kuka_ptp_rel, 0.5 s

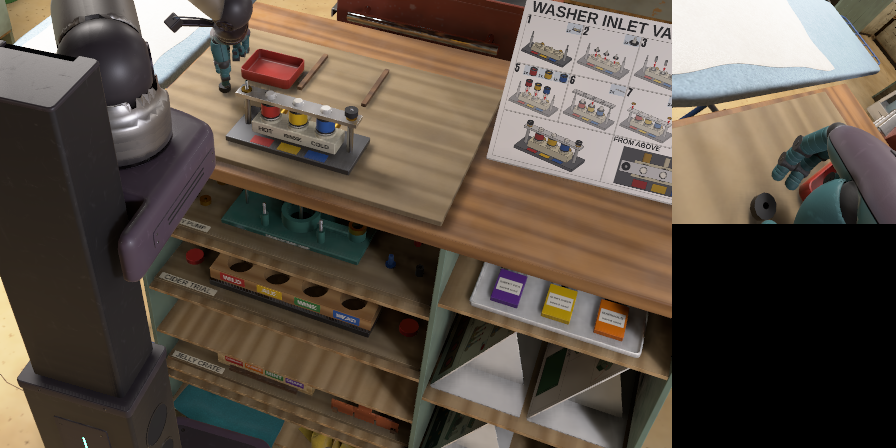R joints -35 73 -42 94 -55 -43 69, 608 99 935, 0 0 -100, 89 46 0, 35, tips 14 22 124, 24 71 125, 6 71 125, -10 40 66, -21 39 59. Torso joints 882. Base. Camera -692 -507 1856, 70 20 -68, 29 -96 3

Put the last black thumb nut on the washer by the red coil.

PTP_REL {A1 0.31, A2 2.56, A3 0.65, A4 -1.37, A5 2.47, A6 -0.05, A7 -1.34}
GRIP(25.3)
SET_thumb({thumb_x 0.9, thumb_y 4.1, thumb_z 0.0})
SET_index({index_x 0.1, index_y -5.2, index_z 0.1})
SET_middle({middle_x 0.1, middle_y -5.1, middle_z 0.1})
